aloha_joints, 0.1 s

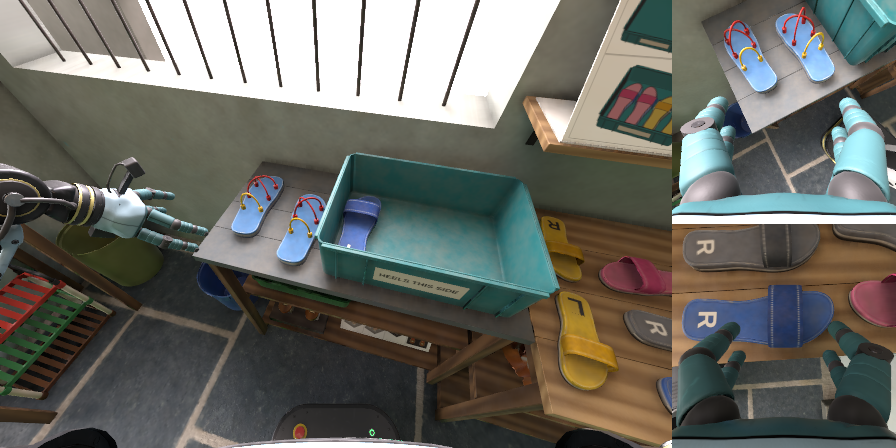R joints -31 43 97 58 60 -89 22, 84 -787 94, 54 -18 -82, -31 -95 1, 91, tips 18 -54 131, 19 54 131, -19 54 131, -19 -54 131. L joints -3 57 20 124 -100 83 -110, 455 311 215, 48 -39 -78, -68 -73 -5, 112, tips 19 66 131, 19 -66 131, -19 -66 131, -19 66 131. Torso joints 660. Base. Head 0 50. Camera 127 0 596, 64 0 -77, 0 -100 0
[-0.059, 0.996, 0.348, 2.162, -1.752, 1.446, -1.923, 1.00, 0.019, 0.066, 0.131, 0.019, -0.066, 0.131, -0.019, -0.066, 0.131, -0.019, 0.066, 0.131, -0.548, 0.753, 1.686, 1.006, 1.051, -1.555, 0.383, 0.82, 0.018, -0.054, 0.131, 0.019, 0.054, 0.131, -0.019, 0.054, 0.131, -0.019, -0.054, 0.131, 0.660, 0.000, 0.000, 0.000, 0.001, 0.874]

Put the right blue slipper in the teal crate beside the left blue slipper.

[-0.060, 0.996, 0.349, 2.162, -1.752, 1.446, -1.924, 1.00, 0.019, 0.066, 0.131, 0.019, -0.066, 0.131, -0.019, -0.066, 0.131, -0.019, 0.066, 0.131, -0.486, 0.774, 1.613, 0.876, 1.034, -1.460, 0.316, 0.62, 0.018, -0.041, 0.131, 0.019, 0.041, 0.131, -0.019, 0.042, 0.131, -0.019, -0.043, 0.131, 0.660, 0.000, 0.000, 0.000, 0.002, 0.874]
